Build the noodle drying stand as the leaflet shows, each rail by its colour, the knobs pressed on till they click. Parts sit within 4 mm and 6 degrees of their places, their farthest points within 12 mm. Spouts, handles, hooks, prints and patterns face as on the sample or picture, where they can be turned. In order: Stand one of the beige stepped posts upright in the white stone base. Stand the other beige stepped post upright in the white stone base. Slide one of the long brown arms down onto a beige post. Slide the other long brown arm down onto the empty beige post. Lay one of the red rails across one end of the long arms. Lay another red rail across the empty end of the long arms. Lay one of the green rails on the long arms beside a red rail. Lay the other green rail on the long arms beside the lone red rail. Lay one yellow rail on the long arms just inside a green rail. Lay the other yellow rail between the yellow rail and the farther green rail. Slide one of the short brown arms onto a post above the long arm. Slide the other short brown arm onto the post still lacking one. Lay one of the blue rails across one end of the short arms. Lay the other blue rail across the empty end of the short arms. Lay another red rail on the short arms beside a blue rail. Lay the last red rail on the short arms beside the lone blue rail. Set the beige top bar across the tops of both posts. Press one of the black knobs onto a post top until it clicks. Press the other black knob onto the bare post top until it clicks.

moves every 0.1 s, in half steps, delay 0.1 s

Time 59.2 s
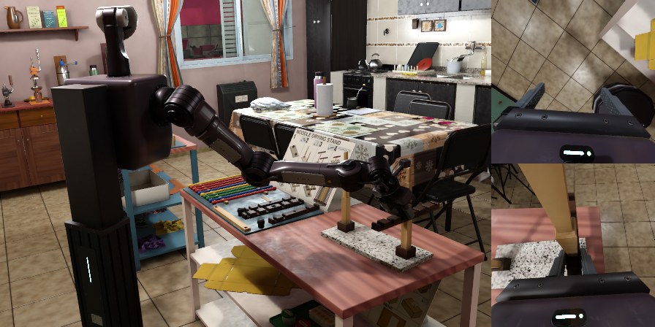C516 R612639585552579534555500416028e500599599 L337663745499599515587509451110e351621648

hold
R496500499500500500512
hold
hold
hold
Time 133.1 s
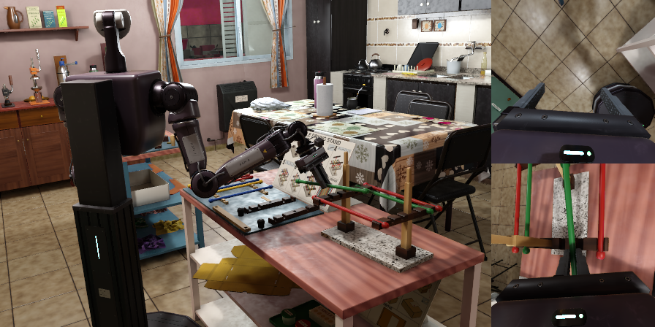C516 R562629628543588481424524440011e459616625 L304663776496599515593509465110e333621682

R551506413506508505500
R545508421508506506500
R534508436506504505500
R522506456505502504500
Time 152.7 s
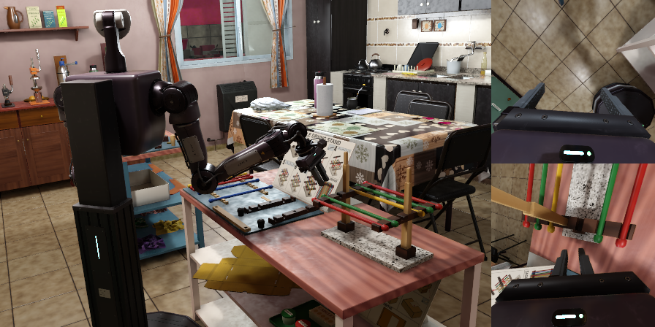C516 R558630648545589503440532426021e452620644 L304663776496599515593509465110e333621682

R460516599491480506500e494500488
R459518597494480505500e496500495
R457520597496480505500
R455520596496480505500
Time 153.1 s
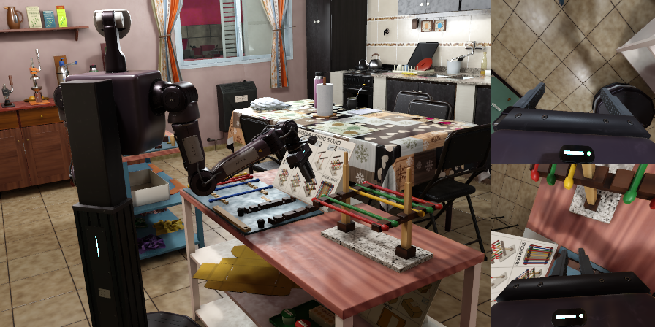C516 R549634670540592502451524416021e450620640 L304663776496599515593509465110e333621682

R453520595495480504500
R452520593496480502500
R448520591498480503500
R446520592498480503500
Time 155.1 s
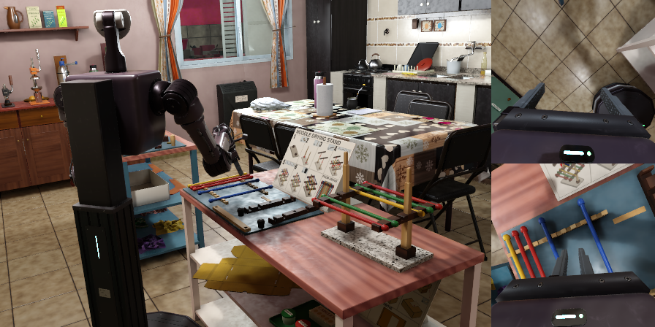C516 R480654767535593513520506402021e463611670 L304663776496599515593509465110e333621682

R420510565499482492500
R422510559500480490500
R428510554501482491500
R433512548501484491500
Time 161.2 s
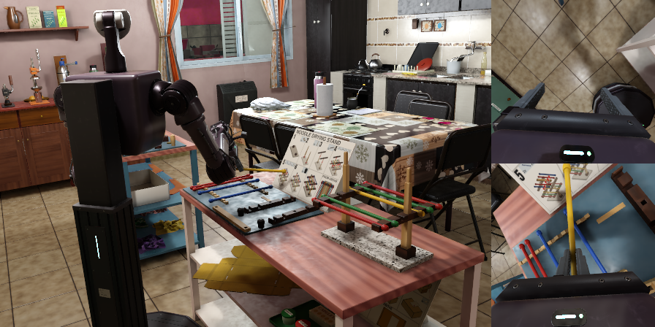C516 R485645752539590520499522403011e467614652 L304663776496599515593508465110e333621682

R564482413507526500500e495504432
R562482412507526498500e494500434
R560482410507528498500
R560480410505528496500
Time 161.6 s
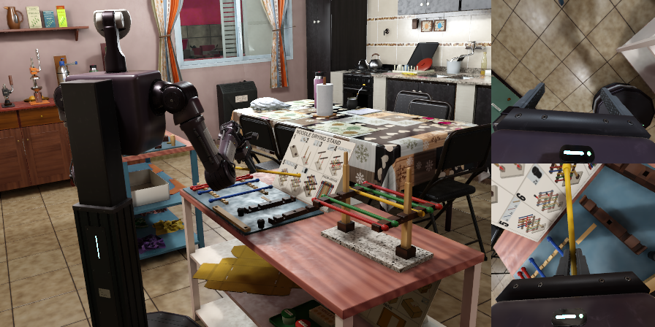C516 R500642733543588517479528406011e467615636 L304663776496599515593508465110e333621682

R559480409504528495500
R557480408504528495500
R556478407504530495500
R554476406502530494500
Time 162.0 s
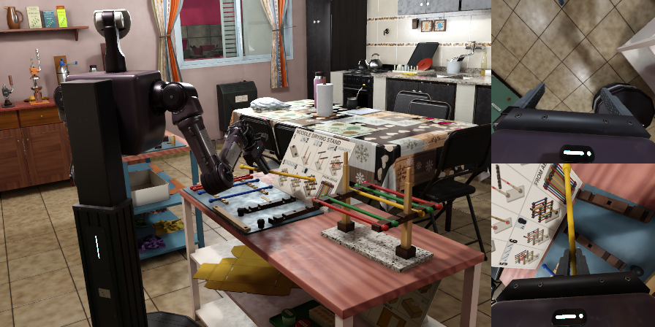C516 R513638712549587511461533414011e465613622 L304663776496599515593509465110e333621682

R552476404499528494500
R551478406499526494500
R550478405499526494500
R549478402496526495500
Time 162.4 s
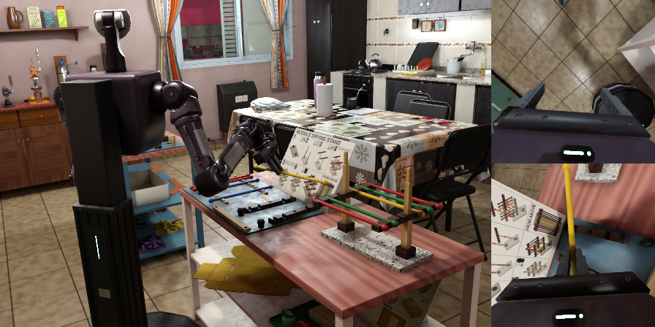C516 R525633691553585500444535425011e461611611 L304663776496599515593509465110e333621682

R551480403496526495500
R552482404496524495500
R554486406496520495500
R557490408498518496500
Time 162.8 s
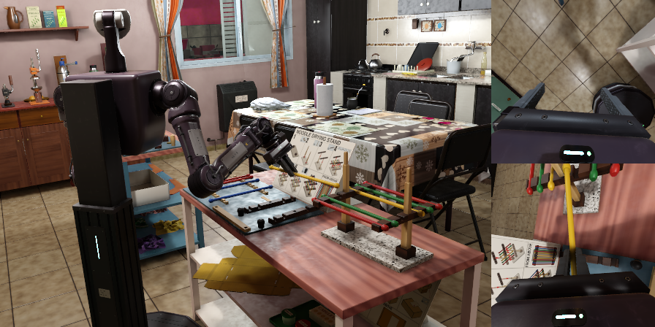C516 R536628670555583488432536436011e457609606 L304663776496599515593509465110e333621682

R559494409498516496500
R560496410496512495500
R560500410496512495500
R562502412499510494500
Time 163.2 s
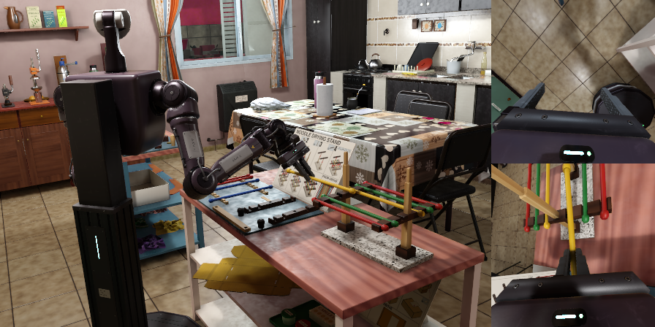C516 R550627650555581480426537444011e452612607 L304663776496599515593509465110e333621682

R564502416501508496500
R566506419501506496500
R571510423499504494500
R568510431501502496500
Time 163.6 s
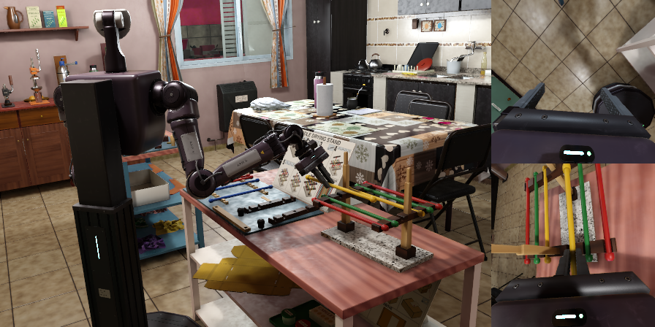C516 R564628631556579477423539449011e453615615 L304663776496599515593509465110e333621682

R564510443502500497500
R553510457502498497500e534496518
R537504473
R523500485
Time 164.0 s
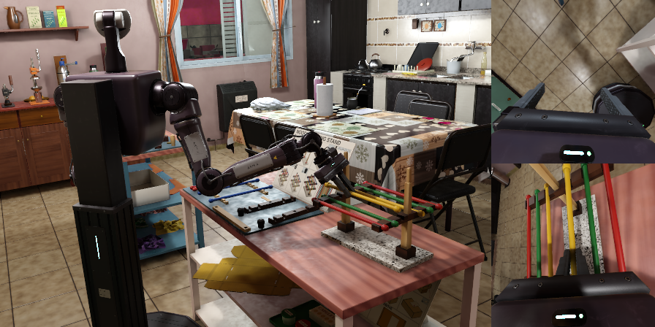C516 R578632617558579477424541450011e460615621 L305663776496599515593509465110e333621682

R513500492
R505500496501500498500
hold
hold
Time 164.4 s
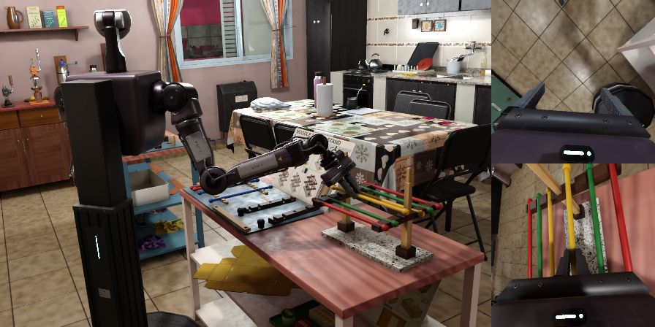C516 R582632615558578478424542450011e463614621 L305663776496599515593509465110e333621682

hold
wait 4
R494496501
hold
hold
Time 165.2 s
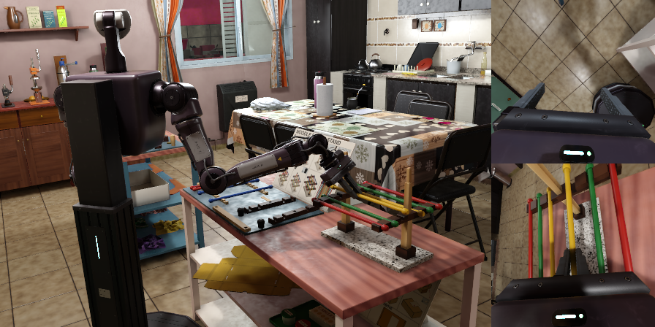C516 R582632615558578478424542450011e463614622 L305663776496599515593509465110e333621682

hold
R498508499
R498516496
R497520498
R497518498
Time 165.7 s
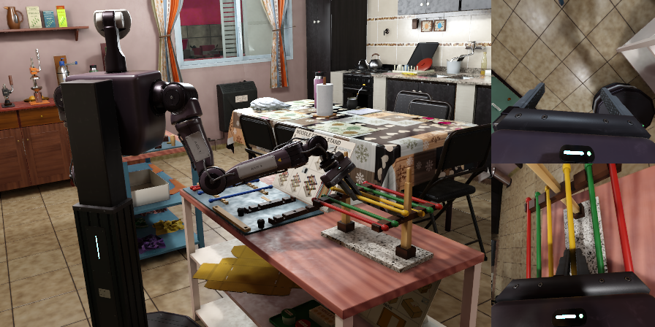C516 R582635615558578478424542450011e462614621 L305663776496599515593509465110e333621682

R498518499
R497516500
R497510500
hold
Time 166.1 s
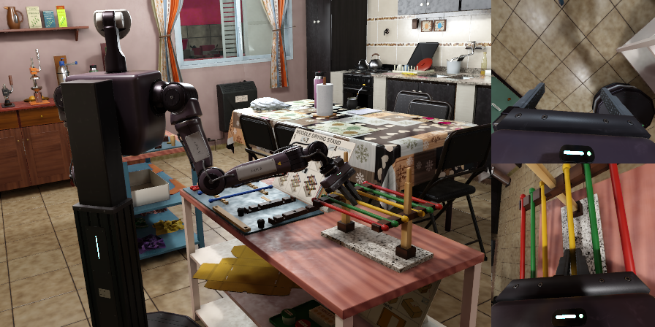C516 R582639615558578478424542450011e461615621 L305663776496599515593509465110e333621682

hold
hold
R498498499500500500531
hold
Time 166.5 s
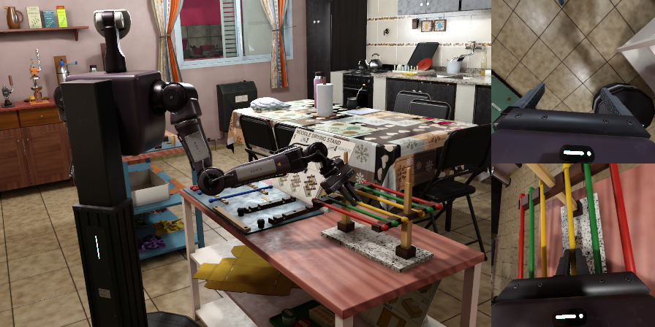C516 R582639615558578478424542450011e461615621 L304663776496599515593509465110e333621682

hold
hold
hold
hold
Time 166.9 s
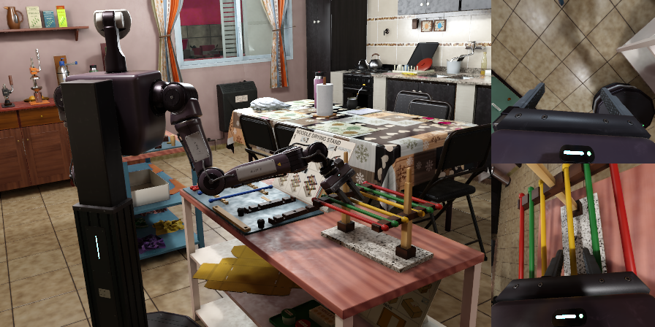C516 R582639615558578478424542450042e461615621 L305663776496599515593509465110e333621682

R493492500
R485480504
R476468510500498500500
R469462512498496499500
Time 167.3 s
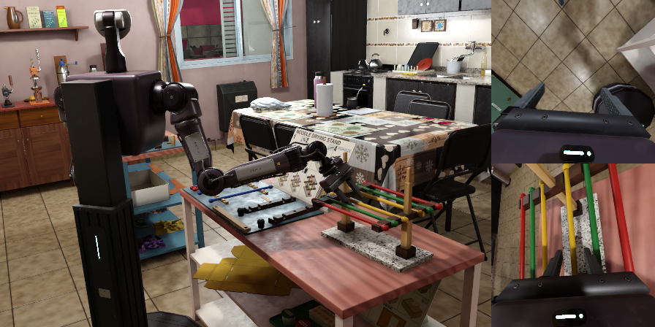C516 R580637616558578478424542450042e460615621 L305663776496599515593509465110e333621682

R464464523496492499500
R458466537490484500500
R457472548486476499500
R460482552484470498500
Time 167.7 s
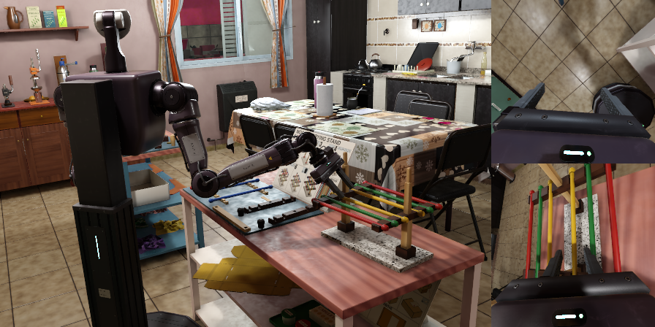C516 R573630621560577479428540443042e455616620 L304663776496599515593509465110e333621682

R464494553484466498500
R468502554484466498500
R471506550484466498500
R471510550484466498500e477492474
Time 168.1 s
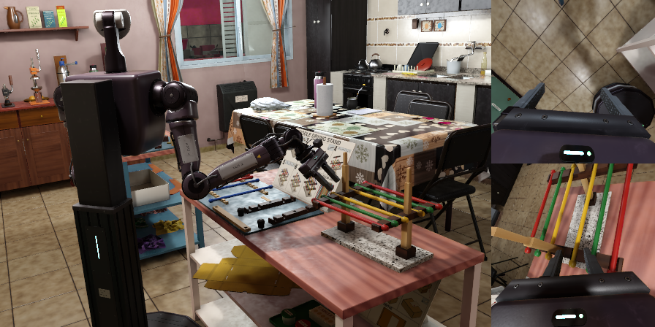C516 R565628633566574485446533423042e447616616 L304663776496599515593509465110e333621682

R472512549486466499500e481490471
R472516549486466499500e480490476
R470520548486466499500e481492479
R469522546487466498500e483490475
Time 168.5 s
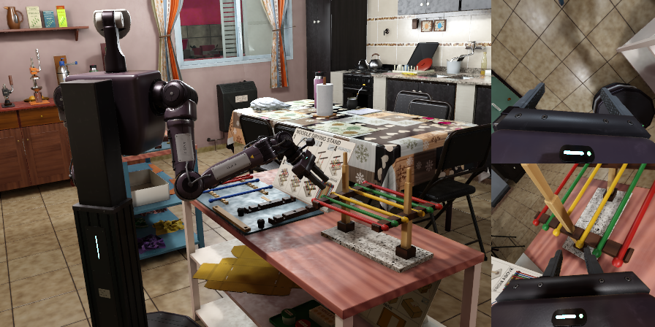C516 R559631645569572494468522408042e442614610 L304663776496599515593509465110e333621682

R470524545488464499500e485490477
R467526545487464501500e486488478
R465528544488464499500e488488476
R462530542490464500500e488486476
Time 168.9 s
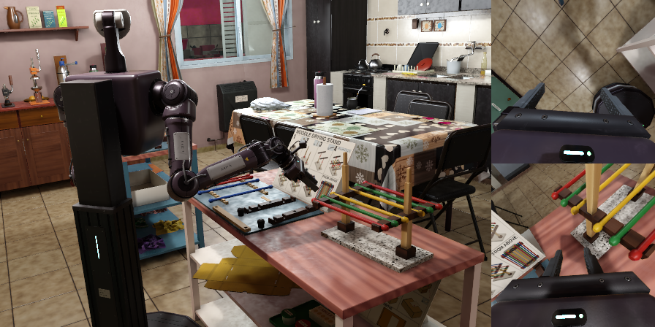C516 R552636655570571505495512401042e439612604 L304663776496599515593509465110e333621682

R459534542490464500500e489486477
R455536541490464500500e490484476
R452540539492464501500e490484476
R449544540494464501500
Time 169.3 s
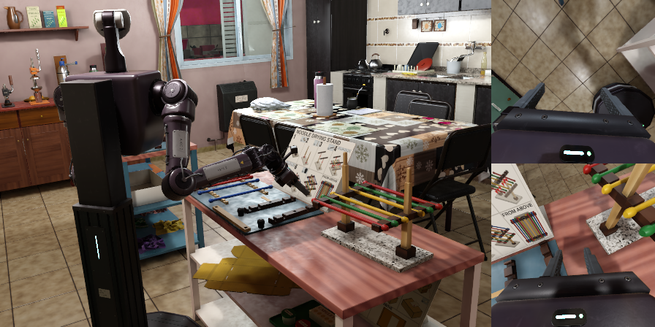C516 R543644665567572518522504403042e436608599 L304663776496599515593509465110e333621682

R447548536496464502500
R450546531496466502500
R458540524497474500500
R468530516500484500500
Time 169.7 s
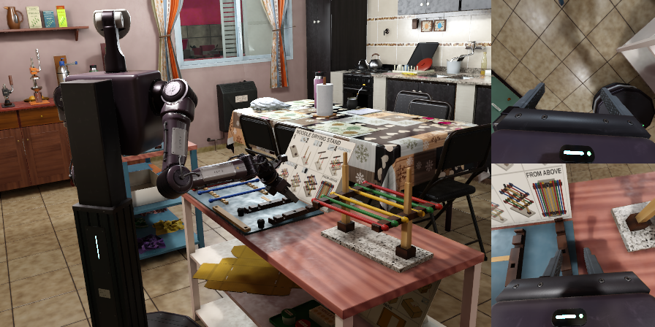C516 R532655673559574532548500412042e435605594 L304663776496599515593509465110e333621682

R479522509500490500500
R486514505
R493506502500498500500
hold
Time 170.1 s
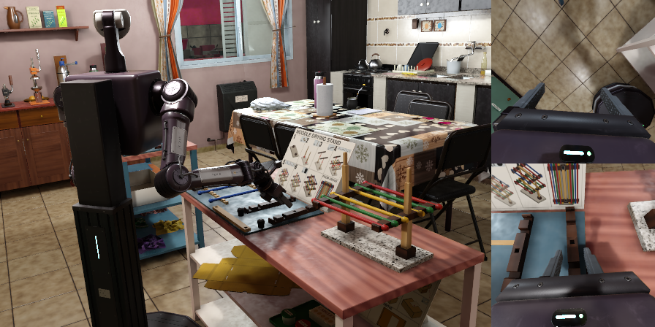C516 R527660676556574537555500417042e433604593 L304663776496599515593509465110e333621682

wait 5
R501498498
hold
R501500498
hold
hold
